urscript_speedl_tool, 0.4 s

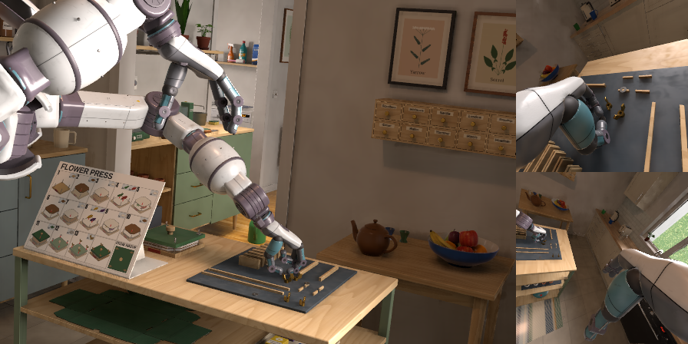R -111 156 1305, 1 100 -1, 94 -1 33, 119, tips 21 -14 152, 30 130 154, 6 130 155. L 136 670 1944, 1 100 0, -96 1 -27, 2, tips 25 -40 133, 27 -71 135, 9 -54 82. Base. Camera 687, 2 18 98, 100 -8 0

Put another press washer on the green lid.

speedl(in_tool([0.000, 0.000, 0.000, 0.00, 0.00, 0.00]), a=5) # right
rq_move(0) # right
set_thumb([0.000, 0.000, 0.000]) # right
set_index([0.000, 0.000, 0.000]) # right
set_middle([0.000, 0.000, 0.000]) # right
speedl(in_tool([-0.143, 0.099, -0.097, 0.01, 0.00, -0.30]), a=5) # left
rq_move(255) # left
set_thumb([0.000, 0.000, 0.000]) # left
set_index([0.000, 0.000, 0.000]) # left
set_middle([0.000, -0.003, -0.003]) # left
set_base([0.000, 0.000, 0.000])
